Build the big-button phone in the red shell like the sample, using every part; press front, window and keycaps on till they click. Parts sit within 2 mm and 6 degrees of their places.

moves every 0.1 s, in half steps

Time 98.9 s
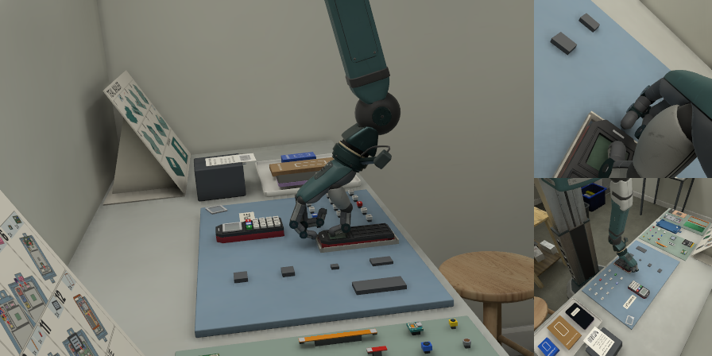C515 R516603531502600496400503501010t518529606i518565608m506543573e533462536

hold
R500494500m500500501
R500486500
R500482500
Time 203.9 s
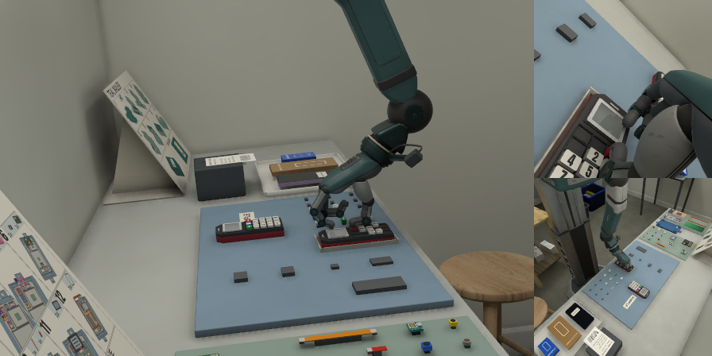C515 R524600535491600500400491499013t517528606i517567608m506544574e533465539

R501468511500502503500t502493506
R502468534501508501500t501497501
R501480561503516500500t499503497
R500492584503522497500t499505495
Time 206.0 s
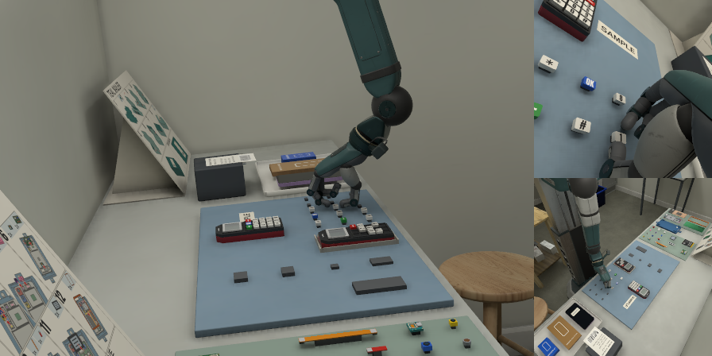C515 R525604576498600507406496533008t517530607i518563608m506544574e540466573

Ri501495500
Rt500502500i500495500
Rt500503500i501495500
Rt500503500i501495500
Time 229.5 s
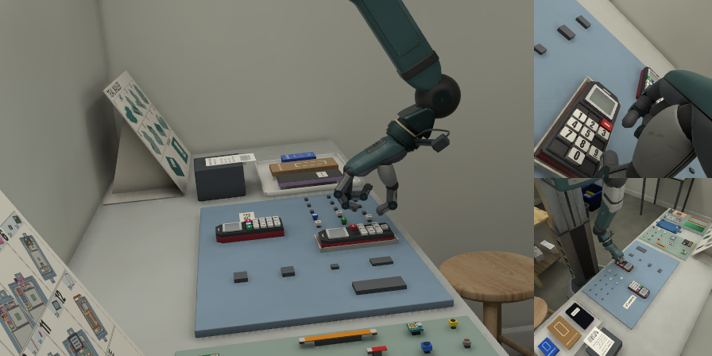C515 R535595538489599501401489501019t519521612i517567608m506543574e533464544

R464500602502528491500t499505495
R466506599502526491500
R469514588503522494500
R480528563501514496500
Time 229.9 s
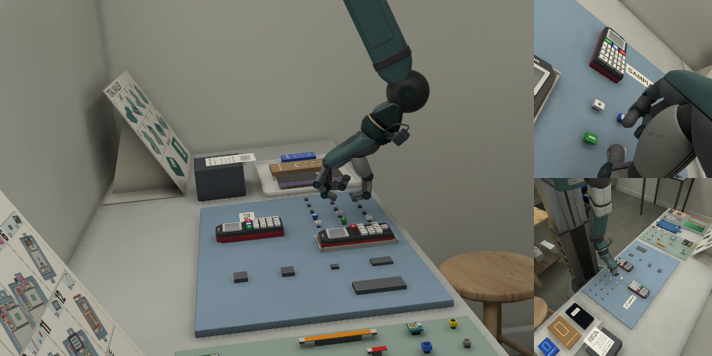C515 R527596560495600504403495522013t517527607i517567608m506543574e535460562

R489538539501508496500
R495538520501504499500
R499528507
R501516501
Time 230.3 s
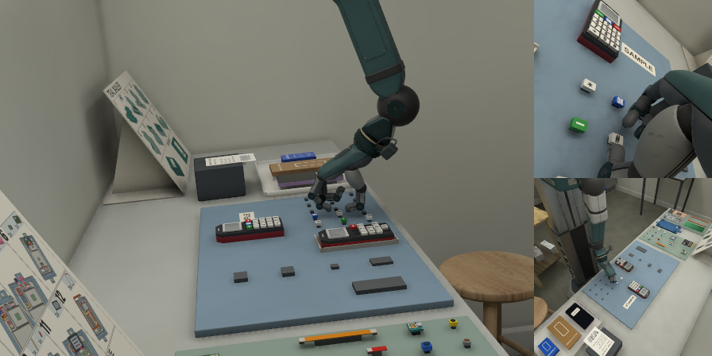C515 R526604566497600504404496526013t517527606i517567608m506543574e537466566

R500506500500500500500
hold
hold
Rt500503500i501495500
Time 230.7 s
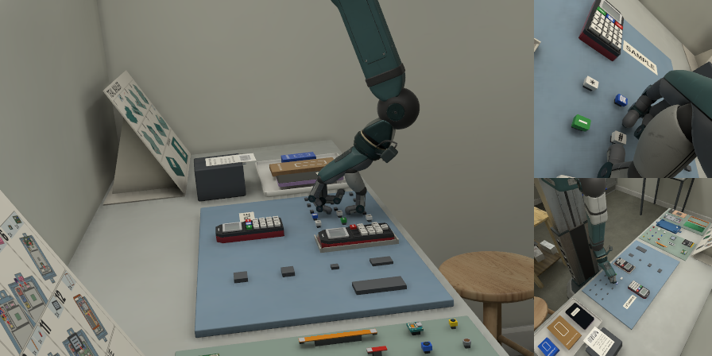C515 R526604566497600504404496526013t517527606i517567608m506543574e538467565

hold
Rt500503500i500495500
Rt500503500i500495500
Rt500503500i500495500
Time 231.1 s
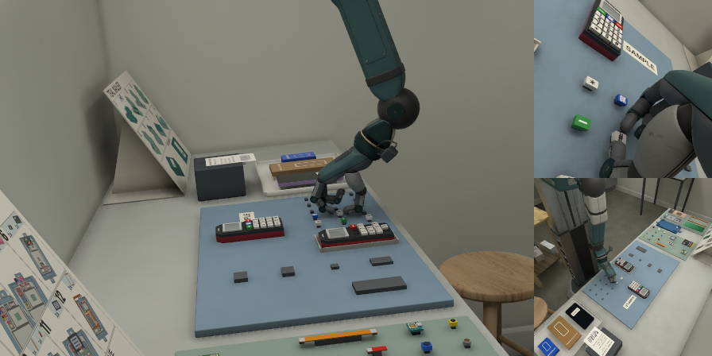C515 R526604566497600504404496526006t517531607i518561608m506543574e538467565

Rt500503500i501495500
Rt500503500i501495500
Rt500503500i501495500
Rt500503500i500495500
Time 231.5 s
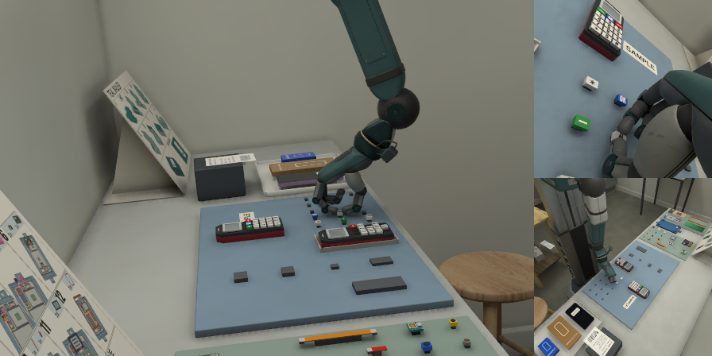C515 R526604566497600504404496526001t517534607i519556609m506543574e538467565

Rt500500499i500498499
Rt501502498i501497497m500500498
Rt501504497i501495496m500500497
R500498500m500500497
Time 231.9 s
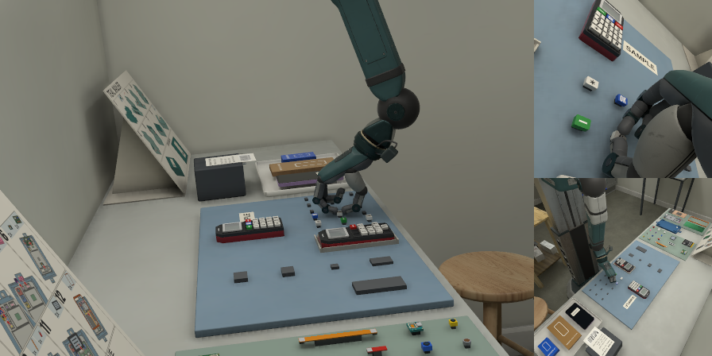C515 R526604566497600504404496526000t518534606i519555608m506543572e538467565

R500488500t500506498i501494497m500500497
R503478497m500500497
R509466484500496500500m500500497
R518460468499492499500m500500497
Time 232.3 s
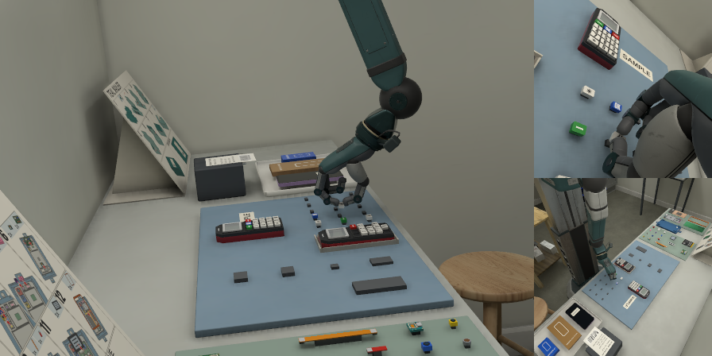C515 R527598563497600504403496524000t518534607i519555608m506544569e537462565

R530470446499488499500
R538482429499482499500m500500497
R543492420497478497500
R544500416498476496500m500500497
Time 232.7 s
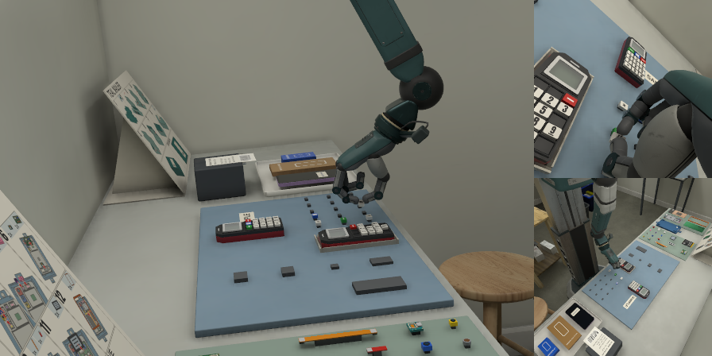C515 R534595550498600503401498513000t518534607i519555608m506544566e534460554

R539508425497476497500
R532514438499480499500
R521518459499488499500m500501498
R510520480499494499500
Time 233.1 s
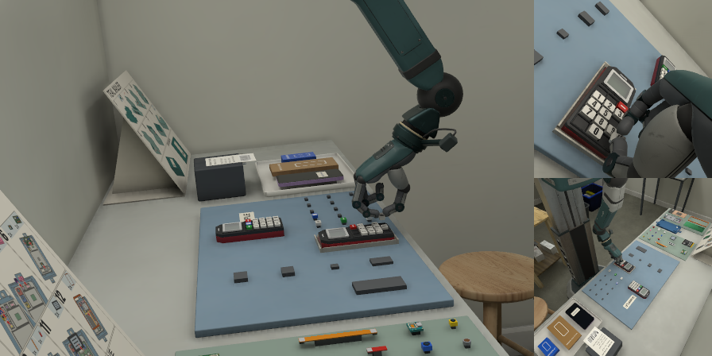C515 R542598537499600502400499498000t518534607i519555608m506544563e533465541

R501514493
hold
R501500499
hold
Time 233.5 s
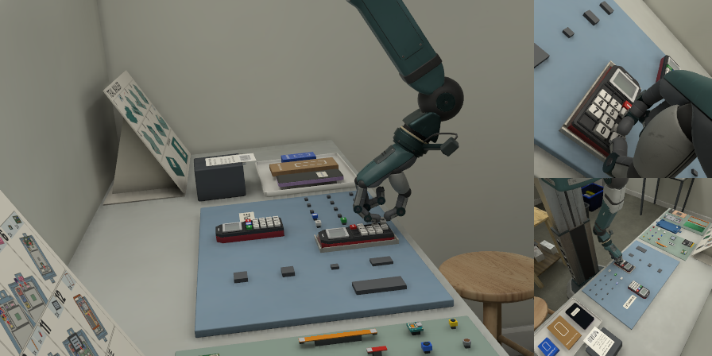C515 R542599536499600502400500497000t518534607i519555608m506545562e534467540

hold
hold
R499504501
R499506501
R499504501
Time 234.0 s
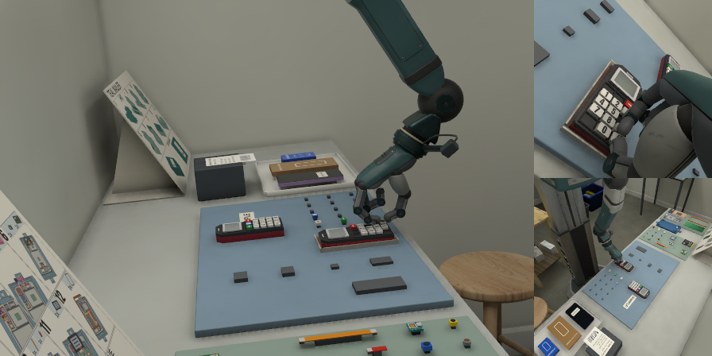C515 R542600536500600502400500497000t518534607i519555608m506545562e534467540

hold
hold
Rt500504498i500495498
Rt500501499i500498499
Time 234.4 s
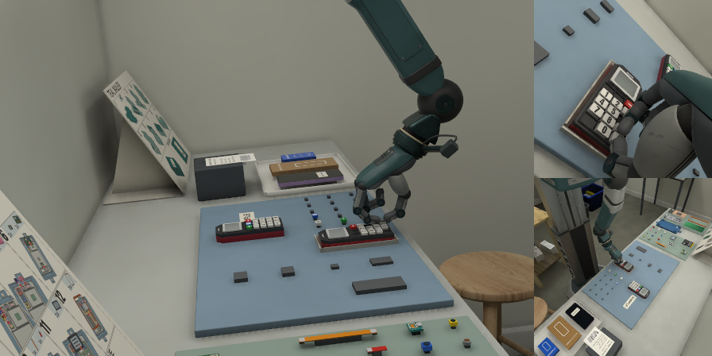C515 R541600536500600502400500497001t518534607i519555608m506545562e534467540

Rt500499500i500501500
Rt500497500i500504500
Rt500494500i500506500
Rt500494501i499510500m500499505
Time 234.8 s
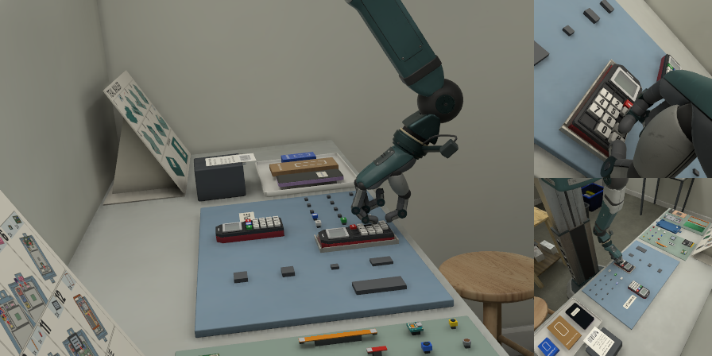C515 R541600536499600502400500497005t518531607i519558608m506545562e534467540

Rt500497500m500498507
Rm500498508
Rm500500506
Rm500501505
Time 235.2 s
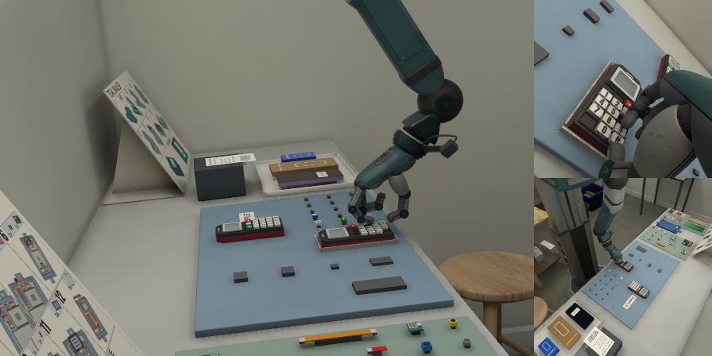C515 R541600536499600502400500497011t518528607i518565608m506543571e534467540

hold
R500498500
hold
R500496500
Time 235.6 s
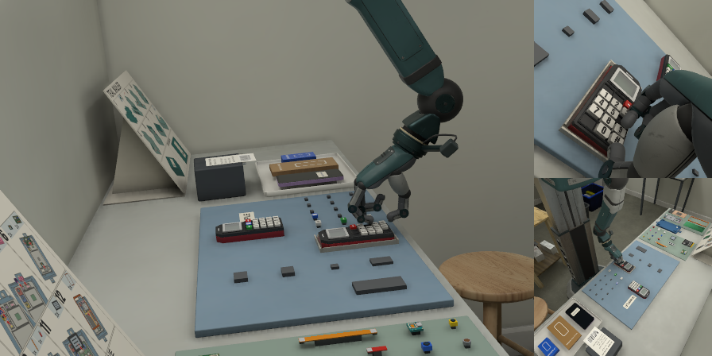C515 R541600536499600502400500497011t518528607i518566608m506544574e534467540

R500494500
R497492500500500503500
R493492499499500507500
R489496498498502511500
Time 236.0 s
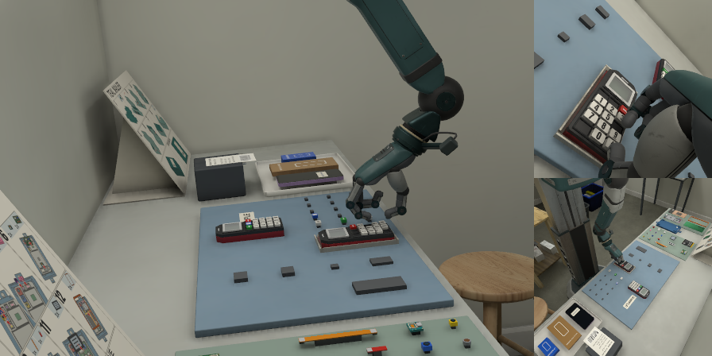C515 R540598536496600501400496498011t518528607i518566608m506544574e534466540

R486500498498502514500
R486502498498502514500
R489506498498502511500
R494516497
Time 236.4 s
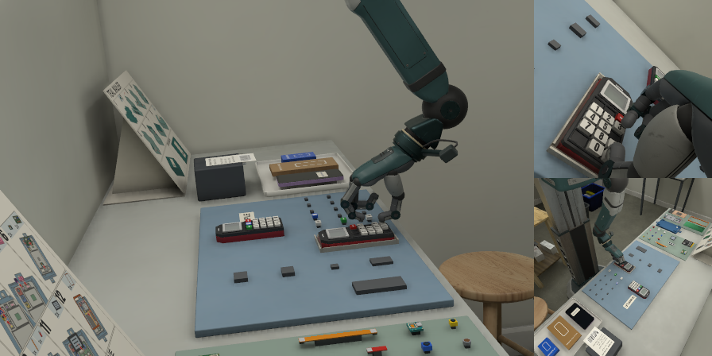C515 R537599536487599500401487499011t518528607i518566608m506544574e534470539

R499524499
R500528500
R497532500
R494530500i499500500
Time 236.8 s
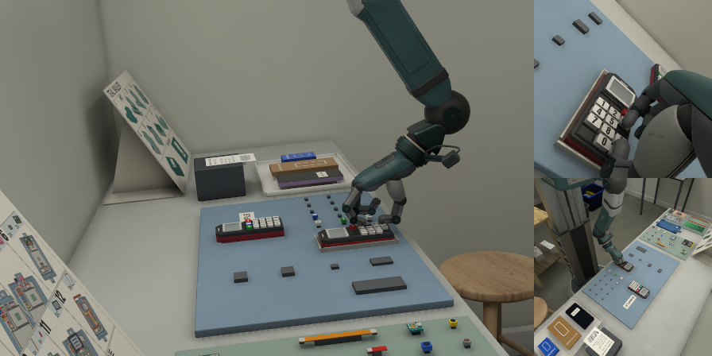C515 R538601536487599500401487499008t517531602i518566607m506544574e535473539

Rt500496505
Rt500495506
Rt500494507
Rt500494508
Rt500493509
Ri499500502
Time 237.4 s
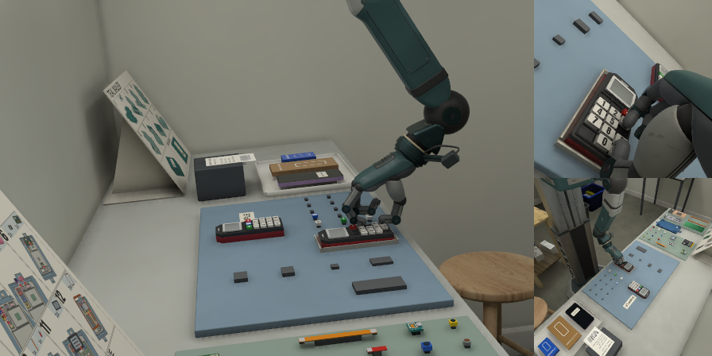C515 R538601535487599500401487499009t517531601i518566607m506544574e535473539

R494524500t500491510i499501502
R494512500t501490510i499502502
R493496502t501489511
R492478506500502503500t500489509
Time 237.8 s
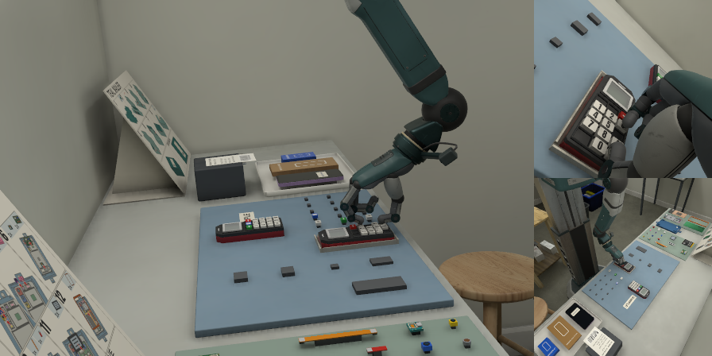C515 R537600536488599500401488499013t518527608i517567609m506544574e534471540

R487468518500506500500t499491506i500500499
R468472541500514497500t499498500
R448486563500520494500t499505495
R436496580500524494500t500507494
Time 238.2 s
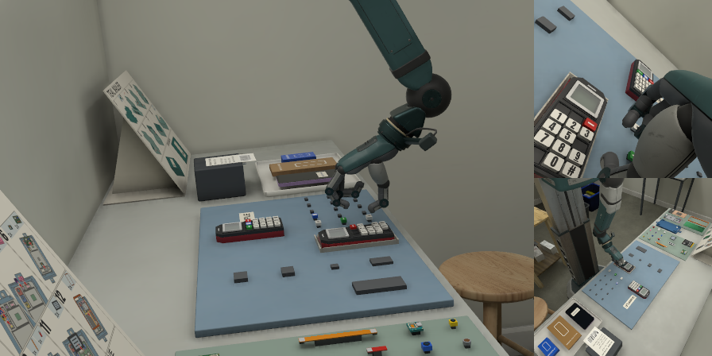C515 R530595544490599501401490509019t517521611i517567608m506544574e533463548

R430500585498524493500t500506495
R436508580498520493500
R447516570500516494500
R464530551501510496500
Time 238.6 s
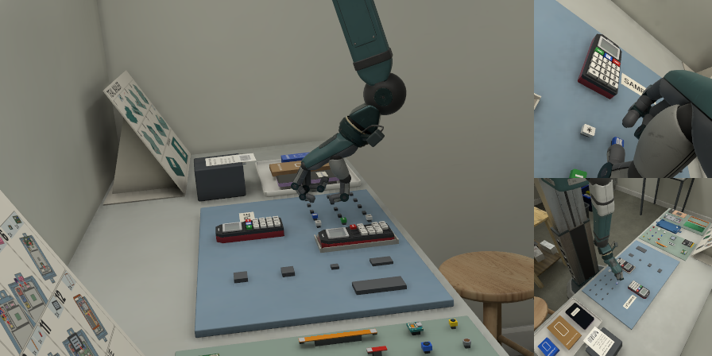C515 R518596559494600501403494523014t517527607i517567608m506544574e535458560

R479538529500506497500
R491536513
R499526504
R501512501
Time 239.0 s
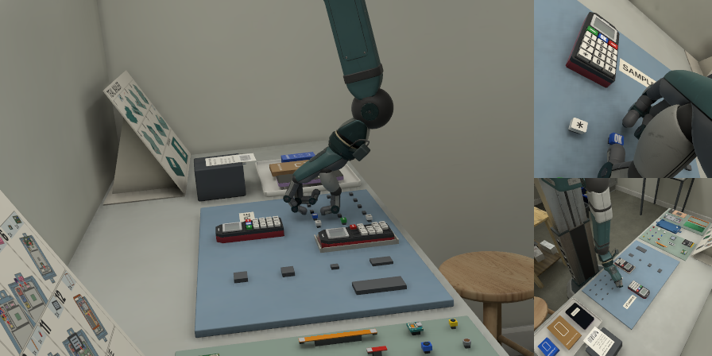C515 R514603565496600501404496527013t517527607i517567608m506544574e536465563

R501504501
hold
hold
Rt500503500i500495500
hold
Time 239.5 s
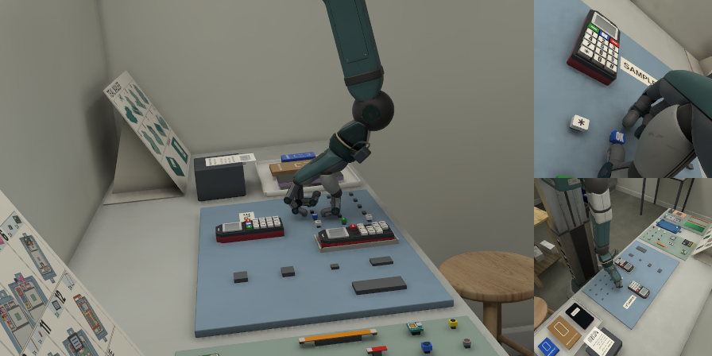C515 R514604565496600501404496527013t517527607i517566608m506544574e536465563

Ri500495500
Rt501503500i501495500
Ri501495500
Rt500503500i501495500
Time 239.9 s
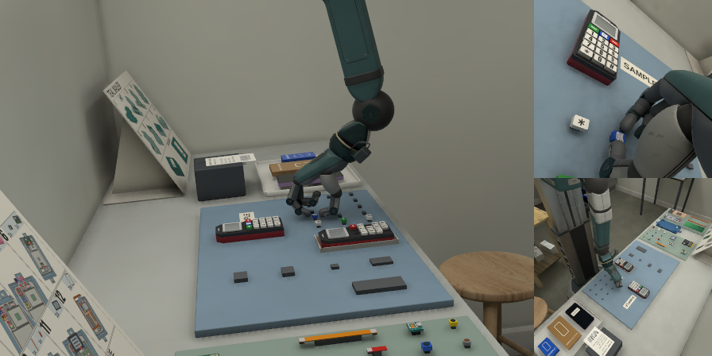C515 R514604565496600501404496527005t518531607i518560608m506544574e536465563

Rt500503500i501495500
Rt499503500i500495500
Rt500503500i500495500
Rt500499499i500499499
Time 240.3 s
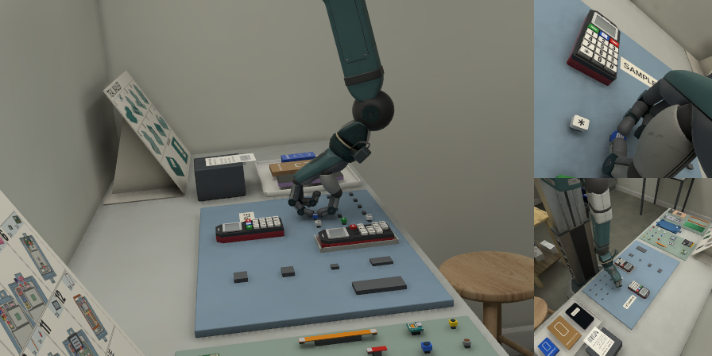C515 R514604565496600501404496527001t518534607i519555609m506544574e536465563

Rt500501498i500497498m500500499
Rt500504497i501496496m500500497
R500496500
R501486499i501495497m500500497
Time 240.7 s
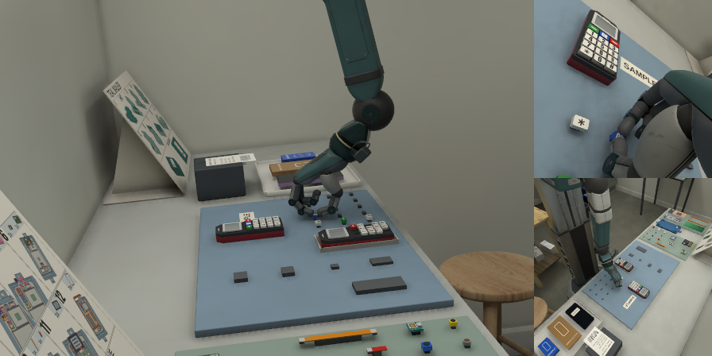C515 R514604565496600501404496527000t518534606i519555608m506544571e536465563

R504474493500498500500t500505498i501494497m500500497
R510462477500494500500m500500497
R518460457499490499500m500500497
R528472436499486499500
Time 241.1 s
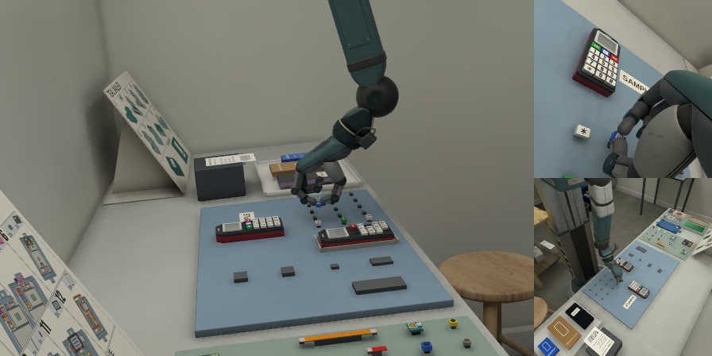C515 R516598561496600501403496524000t518534606i519555608m506544568e535458559

R536488419497482497500m500500497
R540496409497478497500
R540500409497476497500
R536508419498478496500m500501498
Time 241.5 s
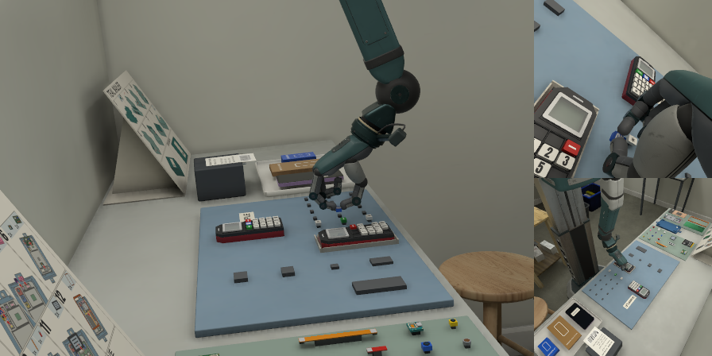C515 R525595541498600499400498507000t518534606i519555608m507544565e532457545

R528514434499482499500
R519520458499488499500
R508520480
R502512491500498500500
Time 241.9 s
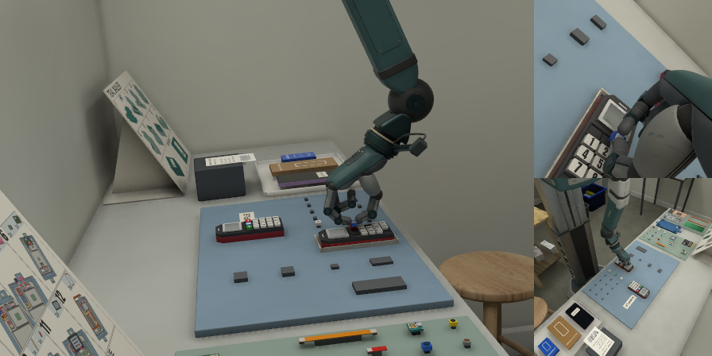C515 R529599532500600498400500498001t518534606i519555608m507545564e533461536

hold
hold
R499504499
R500510497
